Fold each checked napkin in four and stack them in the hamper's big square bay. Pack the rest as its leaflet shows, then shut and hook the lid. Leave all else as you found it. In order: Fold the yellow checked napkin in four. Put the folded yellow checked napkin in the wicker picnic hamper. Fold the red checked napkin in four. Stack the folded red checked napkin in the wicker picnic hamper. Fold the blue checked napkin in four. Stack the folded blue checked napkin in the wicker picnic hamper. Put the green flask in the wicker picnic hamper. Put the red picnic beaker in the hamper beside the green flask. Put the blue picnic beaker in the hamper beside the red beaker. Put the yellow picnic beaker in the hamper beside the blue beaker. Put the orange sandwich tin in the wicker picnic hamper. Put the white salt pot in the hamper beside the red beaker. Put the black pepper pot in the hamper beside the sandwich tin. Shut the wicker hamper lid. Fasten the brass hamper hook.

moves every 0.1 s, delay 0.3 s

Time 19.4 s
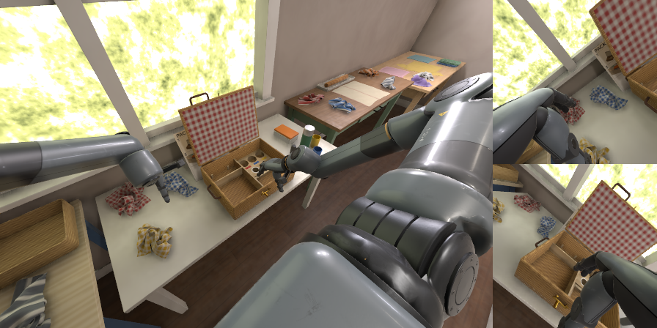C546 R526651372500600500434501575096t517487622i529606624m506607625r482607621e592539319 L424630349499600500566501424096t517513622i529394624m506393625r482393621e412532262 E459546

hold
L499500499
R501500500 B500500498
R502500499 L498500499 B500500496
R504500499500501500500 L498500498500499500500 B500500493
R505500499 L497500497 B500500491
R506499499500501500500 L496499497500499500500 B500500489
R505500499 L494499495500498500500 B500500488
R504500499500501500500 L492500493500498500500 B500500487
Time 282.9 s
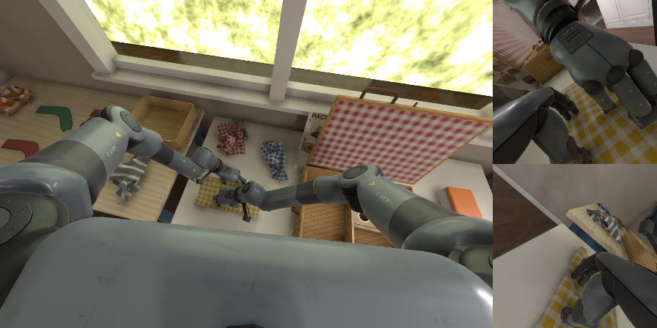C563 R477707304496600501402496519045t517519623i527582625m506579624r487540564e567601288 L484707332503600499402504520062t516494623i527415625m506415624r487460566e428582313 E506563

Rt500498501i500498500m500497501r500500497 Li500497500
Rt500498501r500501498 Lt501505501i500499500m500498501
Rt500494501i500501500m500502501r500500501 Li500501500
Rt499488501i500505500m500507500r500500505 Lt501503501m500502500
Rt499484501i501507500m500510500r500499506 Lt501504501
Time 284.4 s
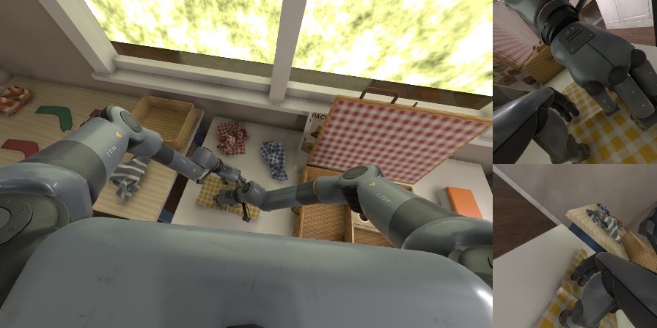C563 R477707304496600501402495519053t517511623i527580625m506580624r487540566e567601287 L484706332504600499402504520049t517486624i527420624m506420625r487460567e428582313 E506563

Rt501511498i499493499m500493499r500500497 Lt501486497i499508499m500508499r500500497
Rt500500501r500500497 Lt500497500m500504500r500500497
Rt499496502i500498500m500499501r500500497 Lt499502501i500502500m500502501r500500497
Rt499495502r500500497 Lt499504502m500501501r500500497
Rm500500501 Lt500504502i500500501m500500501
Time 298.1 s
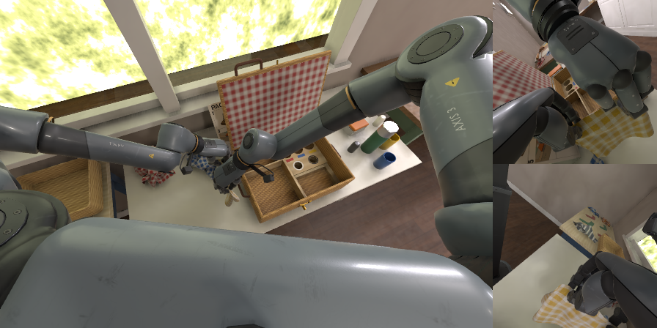C563 R485652304500600500407500463000t517542622i524558625m506556623r486543557e570543312 L476652331500600499407500463000t518458621i524442625m506443624r486457557e388550295 E506563

R512499498 L512499498
R524498496 L524498496
R530498495 L529498496
R530499496 L529498497
R528500497 L527499499501499500500
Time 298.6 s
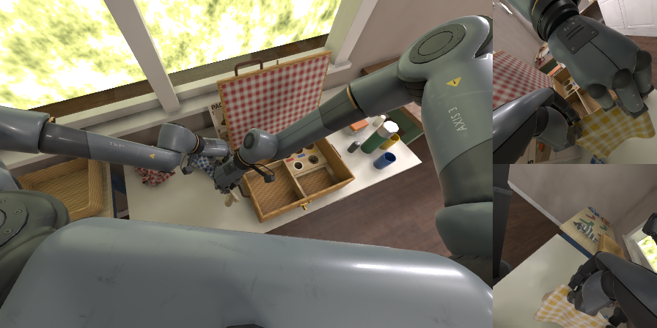C563 R487652304500600500407500463000t517542622i524558625m506556623r486543557e572543311 L478652330500600500407500463000t518458621i524442625m506443624r486457557e389551295 E506563

R526500499500499499500 L525500500
R525503500 L524503502
R525507502 L524506503
R526512502 L524511504
R526516503 L524516504
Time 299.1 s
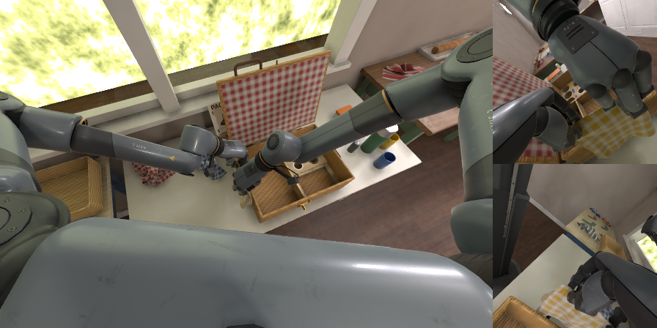C563 R501651303500600500407500463000t517542622i524558625m506556623r486543557e584541307 L492651329500600500408500462000t518458621i524442625m506443624r486457557e395558301 E506563

R524518504 L523518505
R521518504 L520518506
R518518504 L516518506500500501500e520513508
R515518504499500501500 L514518505e520510508
R514518504 L513518505500500501500e519511506
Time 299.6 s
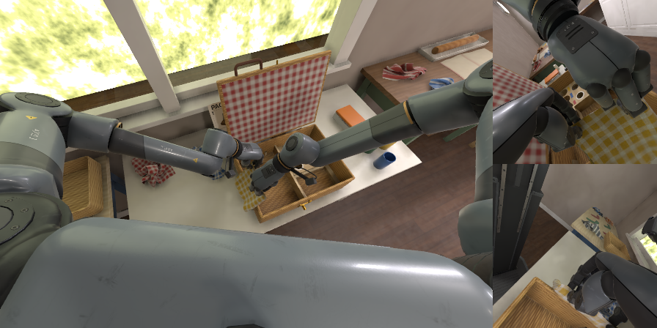C563 R516658304500600500408500462000t517542622i524557625m506556623r486543557e594545302 L507658331500600500408500462000t518458621i524442625m506443624r486457557e405568307 E506563

R514519503 L512519505500500501500e518513504
R513520503 L511520505500500502500e517513502
R511519504500500501500 L510520505500500502500
R510519504 L509519506499500501500
R510519504500500501500 L508518505499500501500
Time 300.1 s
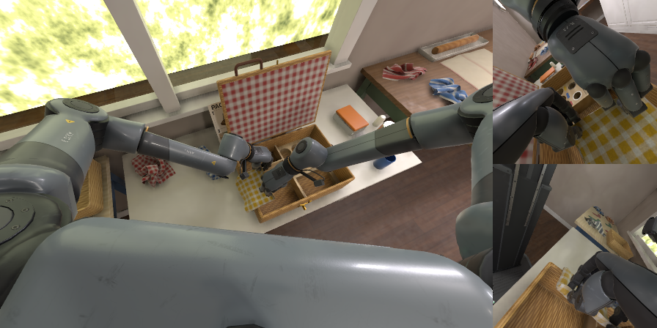C563 R524668307499600499408499462000t517542622i524557625m506556623r486543557e598553299 L515668333498600499408498462000t518458621i524442625m506443624r486457557e416575311 E506563

R509517503 L508517505500500502500
R508517503 L508517505
R508517503499501500500 L507517504500500501500
R508516503 L506517504500500501500
R507516503500500501500 L506516505500500502500
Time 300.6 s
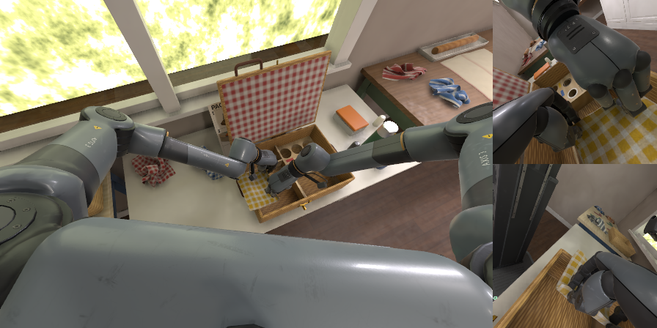C563 R530678309497600499408497462000t517542622i524557625m506556623r486543557e600562296 L521678335495600497408495462000t518458621i524442625m506443624r486457557e426581311 E506563

R506516502 L506516504
R506515502 L506515504500500501500
R507514503 L505514504500500501500
R506513503500500501500 L505513504500500501500
R506512502 L505513504500500501500
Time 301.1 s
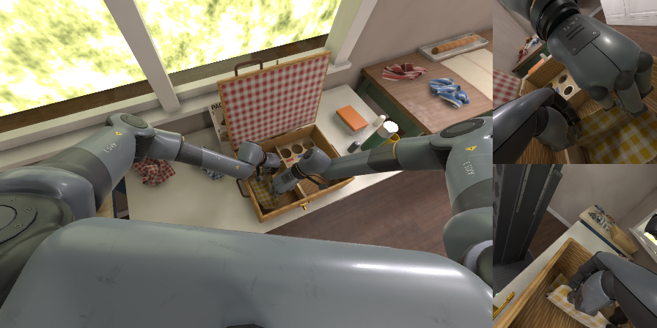C563 R534687311496600498408496462000t517542622i524557625m506556623r486543557e599570293 L525687337493600497408492462000t518458621i524442625m506443624r486457557e435586311 E506563

R507511502 L506511504500500501500
R507510503 L505510504
R506509503 L505509504
R506509502 L505509504
R506508502 L506509504
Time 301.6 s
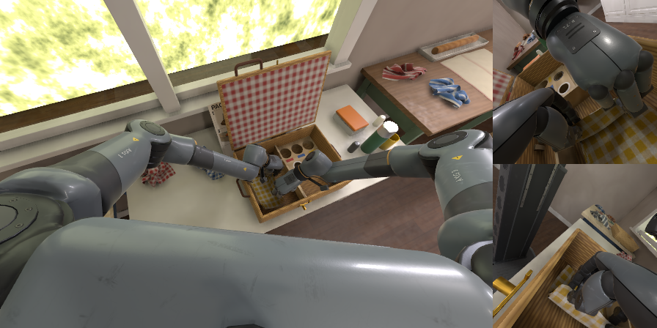C563 R538694312495600498408495462000t517542622i524557625m506556623r486543557e598576292 L529694338491600496408490462000t518458621i524442625m506443624r486457557e443590310 E506563

R507507503 L505508504
R507507503 L505507504
R505506502 L505506504
R503504501 L503503503
hold
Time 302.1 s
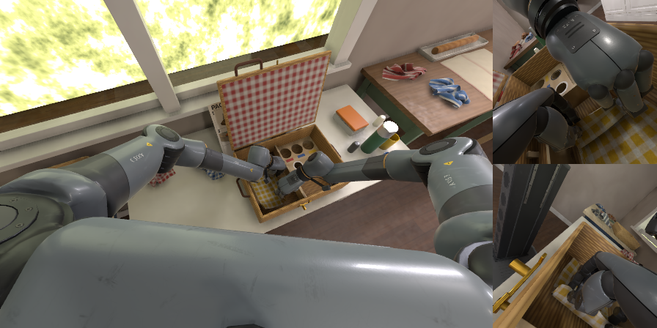C563 R542699314495600498408495462000t517542622i524557625m506556623r486543557e597579290 L533699340491600496408490462000t518458621i524442625m506443624r486457557e450592308 E506563

hold
hold
R501500501 L500501502
R503501502t504528485 L503502503
R503501501t503520491i499487495m500491496r500499502 Lt502481492i499513495m500510495r500501502
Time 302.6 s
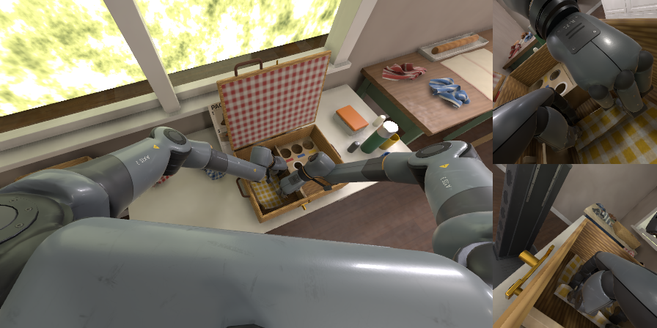C563 R544700314495600498408495462000t517542622i524557625m506556623r486543557e596581290 L535700341491600496408490462000t518458621i524442625m506443624r486457557e453593307 E506563

Rt501503498i500497498m500500499r500499505 Lt500498499i500503498m500501499r500501505
Rt500491501i500504499m500505501r500498509 Lt499510502i500496500m500495501r500503507
R499500500t499489502i501505500m500506501r500498507 Lt499512502i500495500m500494501r500502507
R499500501t499489502i501506501m500506502r500499505 L499500501t499512502r500501505
Rt500495501i500503501m500503501 Lt500505501m500498500
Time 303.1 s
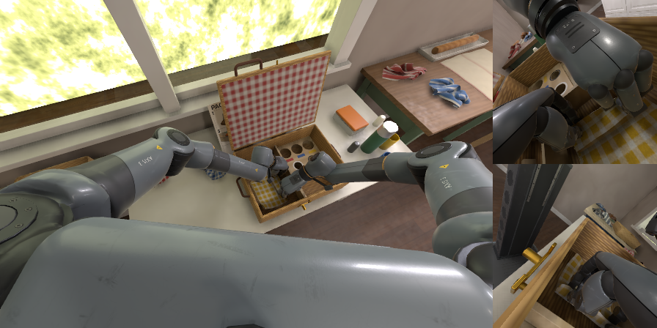C563 R545701315495600498408495462000t517541622i524557625m506557623r487542559e596581290 L536701341491600496408490462000t518458622i524442625m506443624r487458559e455593307 E506563

Rt500499500 Lt500501500
Rt500501500m500499500 Lt500499500
Ri500499500 Li500501500
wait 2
Rt500499500i500501500m500501500 Lt500501500i500499500m500498500
R501498500 L501497500
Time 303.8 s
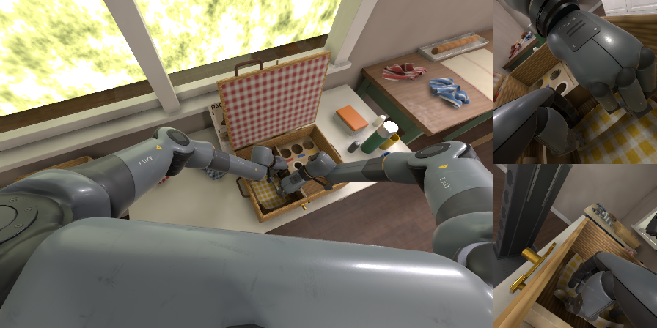C563 R545701315495600498408495462015t517531624i525562625m506562625r487540566e596581290 L536701342491600496408490462015t517469624i525438625m506438624r487460566e455593307 E506563

R502495501500500499500 L502495500500500499500
R503492501 L504491501
R503488501501500499500t500498500i500502500m500502500 L505488502501500499500t500502500i500498500m500495501
R503484502501500498500 L505482503501501498500m500493501
R502480502501500498500m500502500 L503479502501501497500
R501476501 L500475502501500497500m500499500e482490509
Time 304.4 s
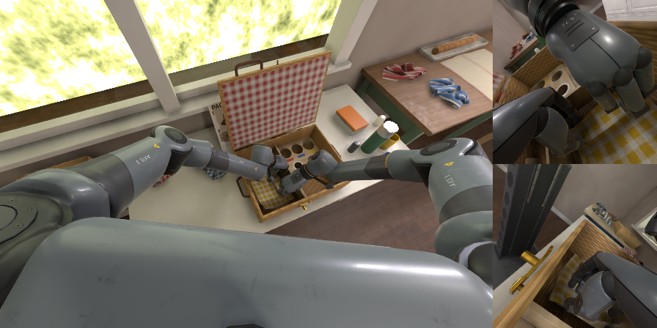C563 R546698315497600498408496462017t517530624i525563625m506563625r487540566e597579290 L536698342492600496408491462015t517470624i525437625m506439624r487460566e454592307 E506563

R499472501500500498500t500498500i500502500m500502500 L499472501501500497500t500502500i500498500m500499500e481488509
R497471501t500497500i500503500m500503500 L497472501501500498500t500503500i500497500e482486509
R496473500 L496473501e483485508
R495474499 L494473499500500499500e482484508
R492472499 L492472499e480482508
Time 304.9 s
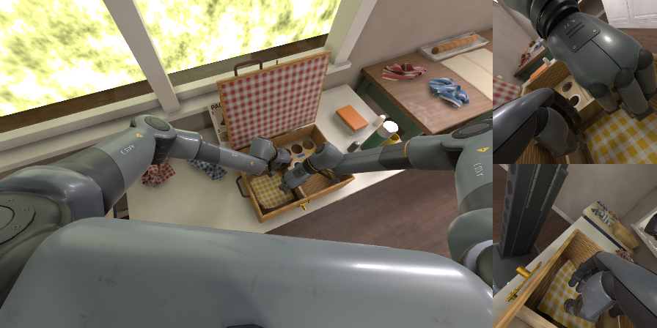C563 R546687316500600500407500462021t516528624i525566625m506566625r487540566e602568292 L537687343497600499407496462022t517472624i525435625m506433625r487460566e446587311 E506563

R488472497 L488472498500500499500e478482506
R486472496 L485472497500500499500e477481505
R483471496 L483471496e476480504
R483473496 L484473495500500499500e477481502
R490483497 L490483497
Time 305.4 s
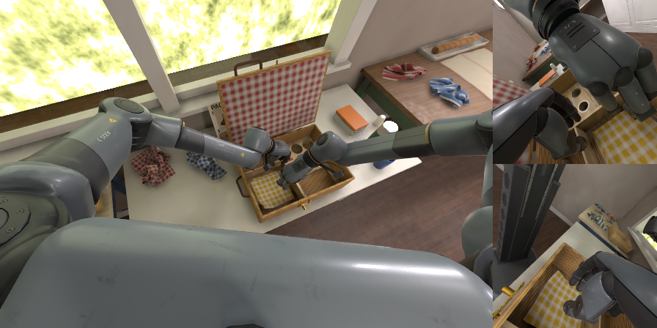C563 R542670315500600500408500462026t516525624i525568625m506568625r487540566e604555293 L532670342499600500408499462026t517475624i525432625m506432625r487460566e435579315 E506563

hold
hold
hold
hold
hold
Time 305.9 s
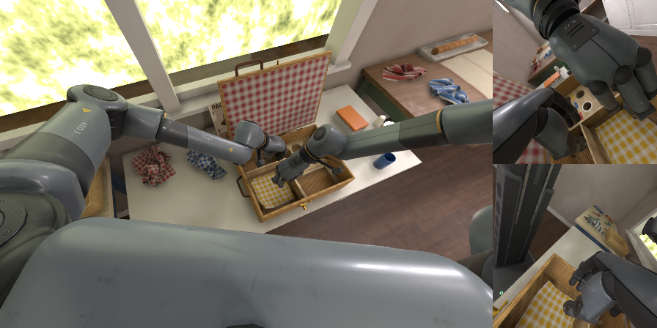C563 R537661314500600500408500462026t516525624i525568625m506568625r487540566e605547294 L527661341500600500408500462026t517475624i525432625m506432625r487460566e426572316 E506563

R498499500
R498499500
hold
hold
B500500501
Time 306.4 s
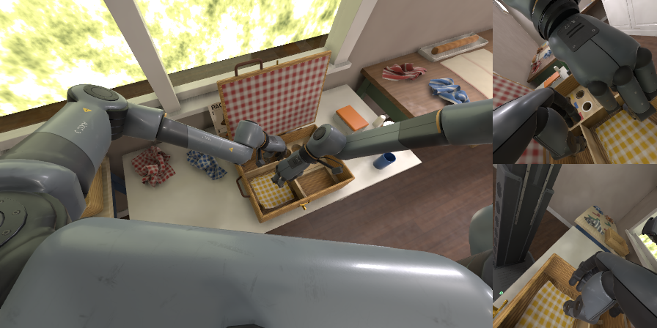C563 R536661314500600500408500462026t516525624i525568625m506568625r487540566e605547294 L527661341500600500408500462026t517475624i525432625m506432625r487460566e426571316 E506563

B500500507
B500500519
B500500534
R498500500 L497500500 B500500547
B500500557
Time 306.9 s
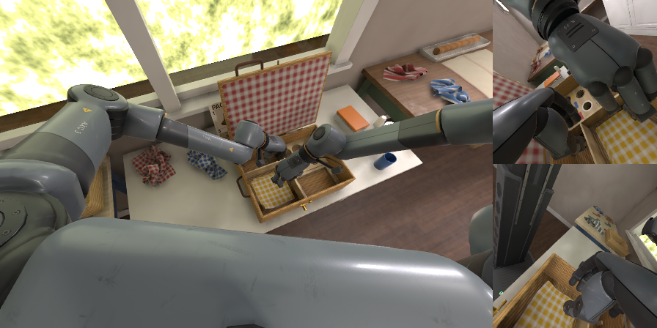C563 R536661314500600500408500462026t516525624i525568625m506568625r487540566e604547294 L527661341500600500408500462026t517475624i525432625m506432625r487460566e426571317 E506563

B500500565
R499500500 L499499500 B500500571
B500500574
B500500575
B500500573
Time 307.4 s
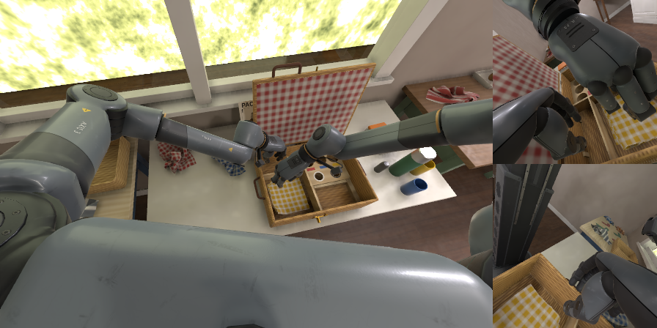C563 R536661314500600500408500462026t516525624i525568625m506568625r487540566e604547294 L527661341500600500408500462026t517475624i525432625m506432625r487460566e426571316 E506563

B500500569
B500500561
B500500552
B500500541
L502500499 B500500528
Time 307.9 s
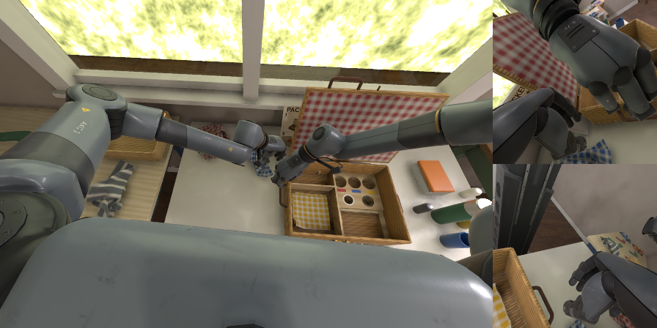C563 R536661314500600500408500462026t516525624i525568625m506568625r487540566e606547291 L527661341500600500408500462026t517475624i525432625m506432625r487460566e428571318 E506563

B500500514
R502500499 L502500500
L502500500
hold
hold
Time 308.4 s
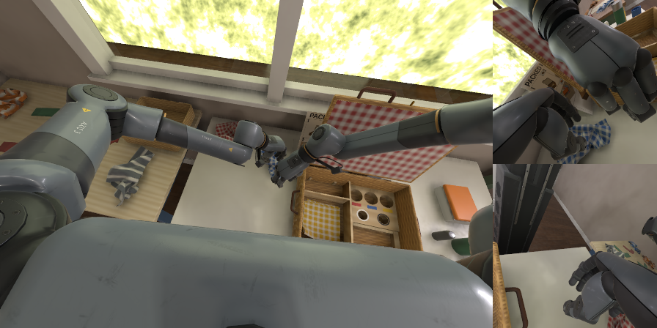C563 R536661314500600500408500462026t516525624i525568625m506568625r487540566e605547294 L527661341500600500408500462026t517475624i525432625m506432625r487460566e426571316 E506563

hold
hold
R499498500498506500500 L488500503499497498500
R498497501495513500500 L478500506497494497500
R496497501494515501500 L473501507497494496500
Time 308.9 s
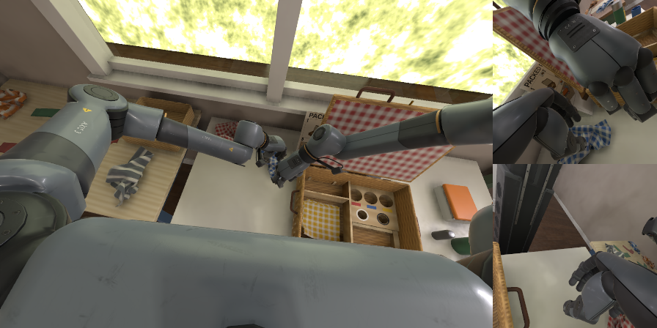C563 R536661314500600500408500462026t516525624i525568625m506568625r487540566e604547294 L527661341500600500408500462026t517475624i525432625m506432625r487460566e426571316 E506563

R495497501494515501500 L473501507497494496500
R496497501494515501500 L474501508497493496500
R497497502494515501500 L475500508497493496500
R497497502495515500500 L475501508497494496500
R496497501495514500500 L476502508497494496500
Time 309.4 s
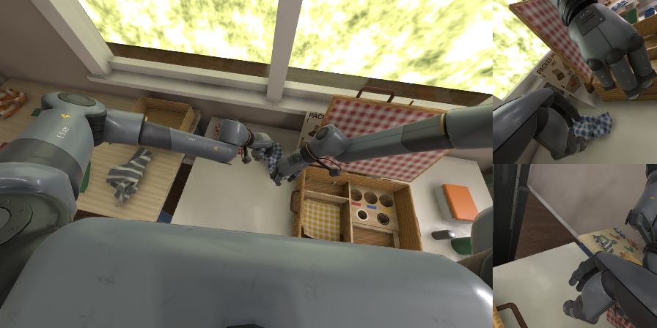C563 R535659314498600490401497485026t516525624i525568625m506568625r487540566e606548292 L516661344507600495412504452026t517475624i525432625m506432625r487460566e416572312 E506563

R496497502494514501500 L476502508497493496500
R495497502494515501500 L476502508497493496500
R495497501495515501500 L477502508497494496500
R496498502495515501500 L478502508497494496500
R496498502494515500500 L478502508497493496500
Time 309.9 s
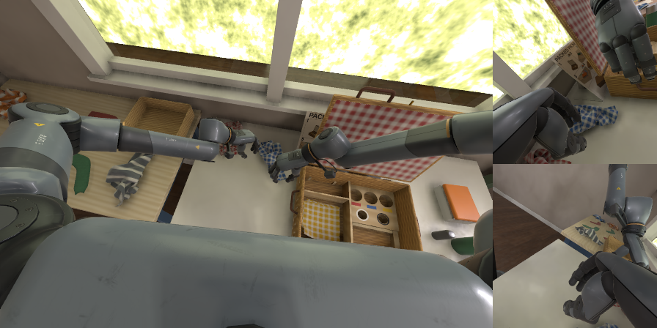C563 R532658315493598480401496514026t516525624i525568625m506568625r487540566e608548290 L502662349515598491419507441026t517475624i525432625m506432625r487460566e406572306 E506563

R495498502494515500500 L478502508497493496500
R495498502495514501500 L478503509497493496500
R495498501495514501500 L478504509497493496500
R495498501495515503500 L480503508498494495500
R495498501496515506500 L480504508499495495500
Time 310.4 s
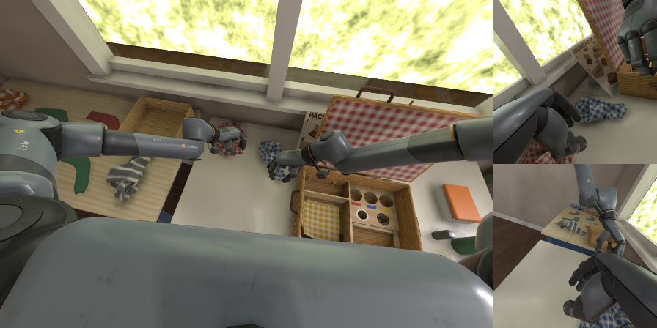C563 R529656316486595472409499541026t516525624i525568625m506568625r487540566e610548288 L490663353524596488428510431026t517475624i525432625m506432625r487460566e399571300 E506563

R496499501496514506500 L480506508499495495500
R495499502496514506500 L481507508499494495500
R494500503496514507500 L481509508500494494500
R494500503496514507500 L480511508500494494500
R494499502496515506500 L481512509500494495500
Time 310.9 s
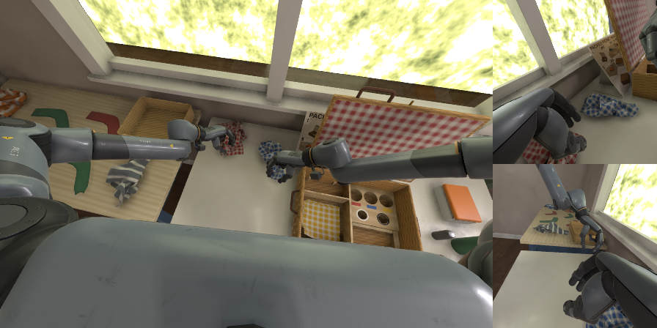C563 R526655317471591470424497565026t516525624i525568625m506568625r487540566e614554282 L479665358535593488437513423026t517475624i525432625m506432625r487460566e395571297 E506563

R494499502496515506500 L482512509500494495500
R494499502496514507500 L482514508499495495500
R493499502497514507500 L483515509499495495500
R492500503496515506500 L483516510500494495500
R492500503496515506500 L483517508500494495500
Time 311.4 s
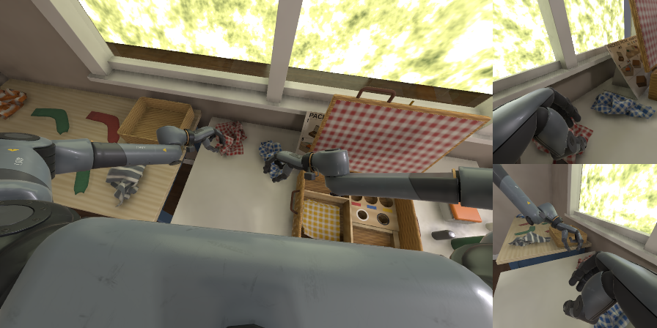C563 R522655319454584473443496582026t516525624i525568625m506568625r487540566e619565271 L470671362545589492447519417026t517475624i525432625m506432625r487460566e394576292 E506563

R492500503496514506500 L483517509500494495500
R492500502496514507500 L484518509499494494500
R491500503496514507500 L485519509499494494500
R492501503497514506500 L486518509500495496500
R495500502498509503500 L491511506500497498500
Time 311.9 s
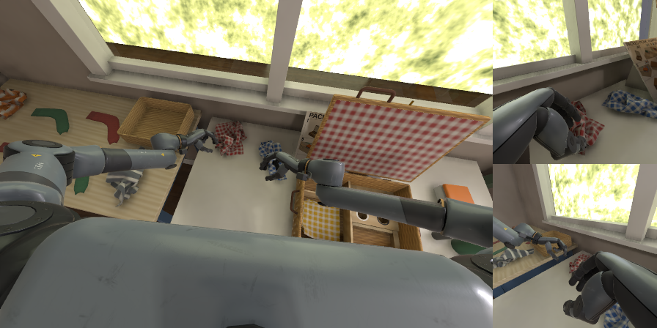C563 R517654321436575482470498596026t516525624i525568625m506568625r487540566e619580258 L460680368555583496459523412026t517475624i525432625m506432625r487460566e398583293 E506563

hold
hold
hold
hold
hold
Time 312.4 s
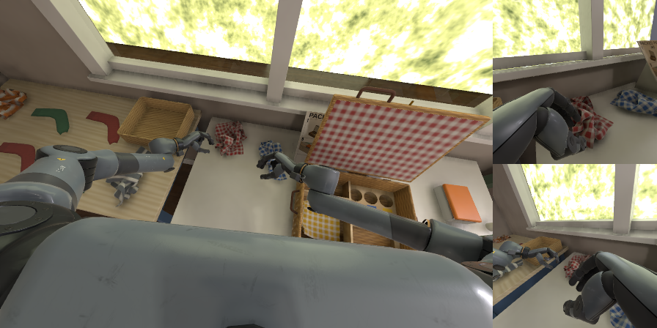C563 R514653322429570490486500599026t516525624i525568625m506568625r487540566e615591247 L456686371560580499466525409026t517475624i525432625m506432625r487460566e405589294 E506563

R501500499
hold
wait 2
L500505503498494501500t500498500i500501500m500502500
L499510506497488502500
R500500500 L500512506496487502500
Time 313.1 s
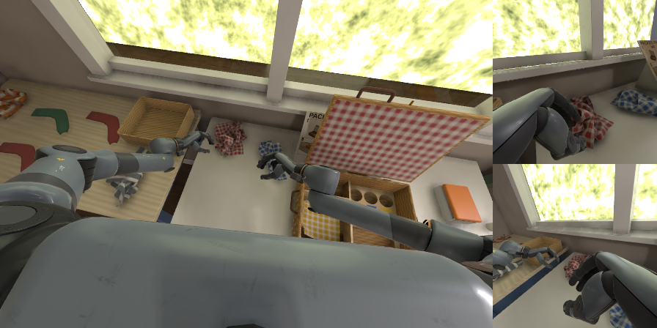C563 R515654322429570490486500599026t516525624i525568625m506568625r487540566e615591247 L455686371560580499466525409026t517475624i525432625m506432625r487460566e404589293 E506563

L499511506496487503500i500501500
L499511507496487503500
L500511507496487503500
L500511508496487503500
L500511508496487503500
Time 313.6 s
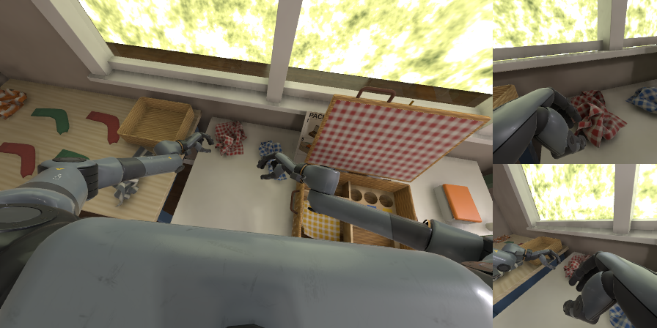C563 R515654322429570490486500599026t516525624i525568625m506568625r487540566e615591247 L455691374556582506485517403023t517473624i525433625m506434625r487460566e405593289 E506563

L498511508497486503500
L496511508496486503500
L496512508496486503500
L498511508497487503500
L499508503498492502500
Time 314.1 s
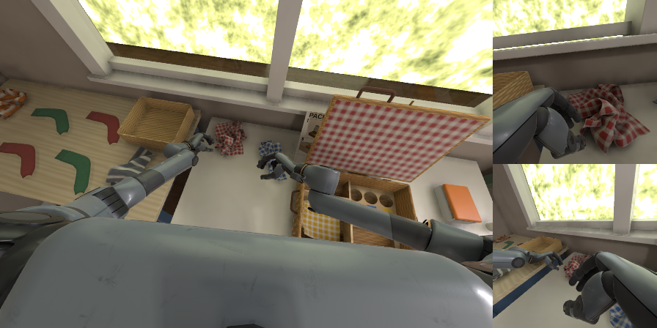C563 R515654322429570490486500599026t516525624i525568625m506568625r487540566e615591247 L455698378550585513509509401022t517473624i525434625m506434625r487460566e415608277 E506563

hold
L500500501
L500500501500499500500
hold
L501499501
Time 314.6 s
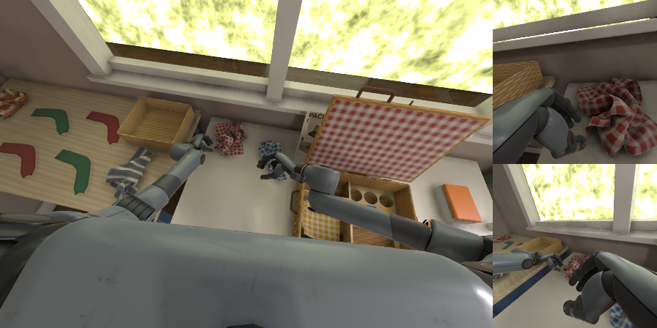C563 R515654322429570490486500599026t516525624i525568625m506568625r487540566e615591247 L453702380546588515523505403022t517473624i525434625m506434625r487460566e429615273 E506563

L501500501
L503503503501499500500
L505507504501498500500
L507507505500497500500
L508507504500497500500
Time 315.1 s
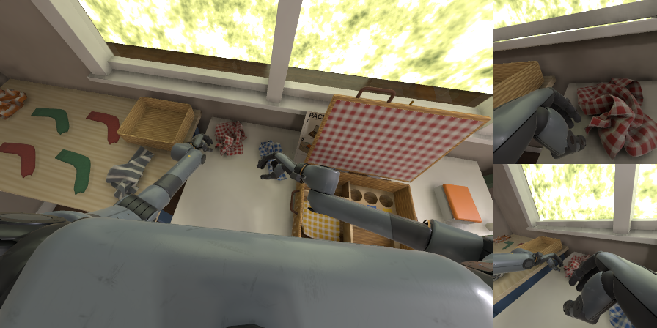C563 R515654322429570490486500599026t516525624i525568625m506568625r487540566e615591247 L454702381545588516524505403022t517473624i525434625m506434625r487460566e431616273 E506563

L509505504500498500500
L508504502
L508501503
L507501502
L505501501
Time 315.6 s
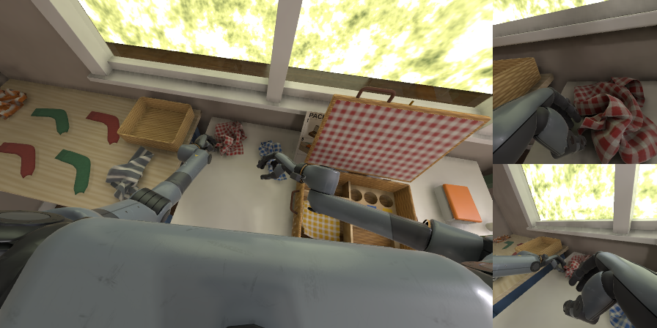C563 R515654322429570490486500599026t516525624i525568625m506568625r487540566e615591247 L458706383545587518528505404022t517473624i525434625m506434625r487460566e439615278 E506563

hold
hold
Lt500497500i500504500m500503500
Lt501496499i500503499m500502499
Lt501489497i500506498m500506498r500500498
Lt500498500i500501500m500501500r500500501
